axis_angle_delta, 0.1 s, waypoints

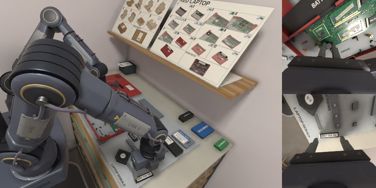R 382 -407 53, 0 0 -100, 99 -15 0, 75. L 401 47 45, 0 0 -100, -56 -83 0, 19. Base. Camera 134 -632 620, 53 64 -55, 81 -58 10

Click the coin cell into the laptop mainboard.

right position: 0.0 0.0 0.0; rotation: -0.32 -0.30 0.90 0.7
left position: -0.2 0.1 -0.4; gripper: 1.6
base: 0.0 0.0 0.0
